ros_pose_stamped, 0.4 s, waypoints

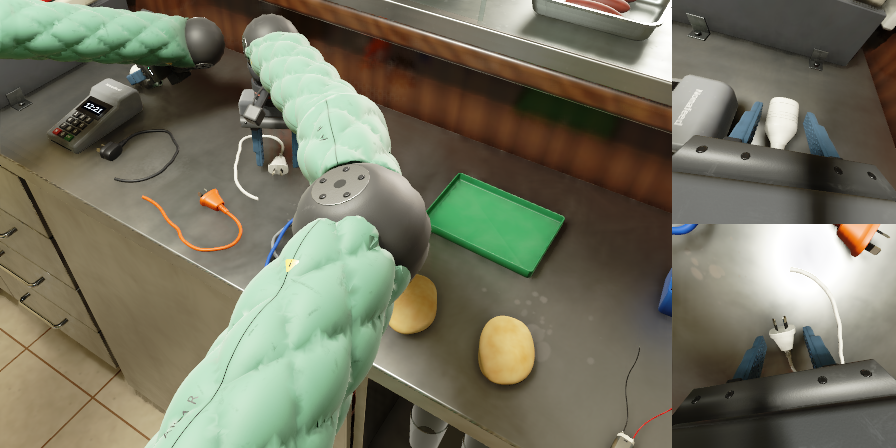R 937 179 26, -9 -5 -99, -50 87 0, 52. L 1002 567 34, -1 83 -56, 100 1 0, 58. Camera 321 -343 698, 58 38 -72, 55 -84 0
right_pose: {position: {x: 0.9369, y: 0.1793, z: 0.0263}, orientation: {x: 0.257, y: -0.965, z: 0.011, w: 0.050}}
right_gripper: {position: 0.0521}
left_pose: {position: {x: 1.0016, y: 0.5665, z: 0.0339}, orientation: {x: -0.622, y: -0.625, z: -0.332, w: 0.335}}
left_gripper: {position: 0.0581}

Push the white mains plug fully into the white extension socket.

right_pose: {position: {x: 0.9356, y: 0.1789, z: 0.0147}, orientation: {x: 0.258, y: -0.965, z: 0.011, w: 0.050}}
left_pose: {position: {x: 1.0012, y: 0.5700, z: 0.0222}, orientation: {x: -0.622, y: -0.625, z: -0.332, w: 0.334}}
